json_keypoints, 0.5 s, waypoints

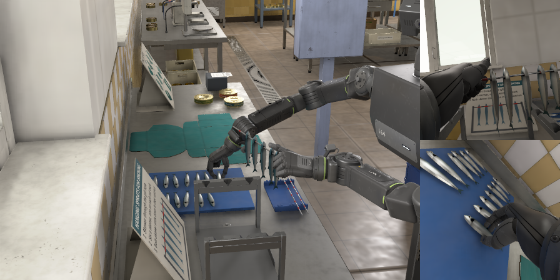R 508 -470 24, 0 0 -100, 97 -23 0, 16, tips 13 23 104, 20 52 105, 5 51 105, -8 34 55, -18 33 50. L 511 9 278, 59 -64 -50, -73 -15 -66, 0, tips 46 -84 65, 19 -39 47, 4 -38 45, -11 -35 39, -25 -37 43. Base. Camera 1009 1180 890, -25 -89 -39, -96 28 -2
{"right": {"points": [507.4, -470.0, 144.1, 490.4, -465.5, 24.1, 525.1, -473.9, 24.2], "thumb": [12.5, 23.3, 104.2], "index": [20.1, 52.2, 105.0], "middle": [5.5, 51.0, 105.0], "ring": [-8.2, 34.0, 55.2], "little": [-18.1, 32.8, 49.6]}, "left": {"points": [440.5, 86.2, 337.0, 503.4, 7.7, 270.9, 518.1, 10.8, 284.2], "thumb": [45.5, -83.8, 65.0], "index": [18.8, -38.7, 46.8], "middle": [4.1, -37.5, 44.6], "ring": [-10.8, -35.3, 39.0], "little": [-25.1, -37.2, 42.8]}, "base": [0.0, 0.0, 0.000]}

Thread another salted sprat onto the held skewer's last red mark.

{"right": {"points": [508.4, -469.7, 144.0, 497.7, -467.5, 24.0, 517.8, -472.1, 23.9], "thumb": [13.5, 35.6, 101.3], "index": [18.6, 45.7, 103.3], "middle": [4.6, 45.2, 102.7], "ring": [-8.2, 34.0, 50.6], "little": [-17.4, 33.1, 45.5]}, "left": {"points": [440.4, 87.0, 337.0, 503.3, 8.3, 271.2, 517.9, 11.4, 284.4], "thumb": [45.4, -83.8, 64.8], "index": [18.9, -40.2, 46.1], "middle": [4.1, -39.4, 43.7], "ring": [-11.0, -37.2, 38.3], "little": [-25.2, -37.9, 43.2]}, "base": [0.2, 0.4, 0.000]}
